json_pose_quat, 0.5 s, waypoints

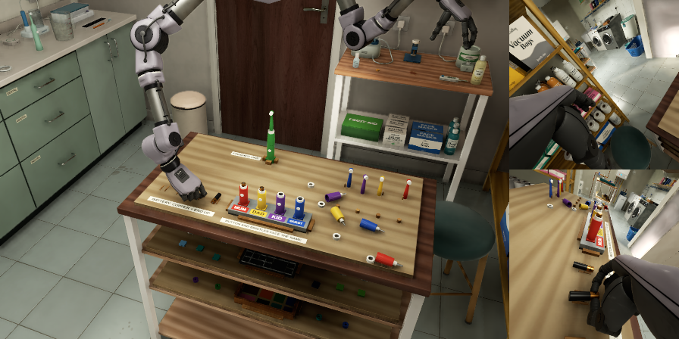R 70 -494 30, -12 22 -97, 99 6 -11, 0, tips 13 35 107, 22 56 109, 5 44 65, -12 42 57, -27 38 53. L 520 278 461, 0 0 -100, -100 0 0, 96, tips 15 12 123, 26 -105 124, 5 -106 125, -16 -106 122, -40 -102 103. Base. Camera 975 -1224 953, -54 61 -58, 75 66 0
{"right": {"position": [0.070, -0.494, 0.030], "rotation": [0.122, -0.686, -0.716, -0.038], "gripper": 0.000, "thumb": [0.013, 0.035, 0.107], "index": [0.022, 0.056, 0.109], "middle": [0.005, 0.044, 0.065], "ring": [-0.012, 0.042, 0.057], "little": [-0.027, 0.038, 0.053]}, "left": {"position": [0.520, 0.278, 0.461], "rotation": [0.000, 0.707, -0.707, 0.000], "gripper": 0.096, "thumb": [0.015, 0.012, 0.123], "index": [0.026, -0.105, 0.124], "middle": [0.005, -0.106, 0.125], "ring": [-0.016, -0.106, 0.122], "little": [-0.040, -0.102, 0.103]}, "base": [0.000, 0.000, 0.000]}

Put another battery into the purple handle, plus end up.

{"right": {"position": [0.085, -0.494, 0.054], "rotation": [0.105, -0.620, -0.771, 0.096], "gripper": 0.001, "thumb": [0.018, 0.048, 0.101], "index": [0.021, 0.041, 0.099], "middle": [0.005, 0.045, 0.063], "ring": [-0.012, 0.043, 0.056], "little": [-0.028, 0.040, 0.051]}}
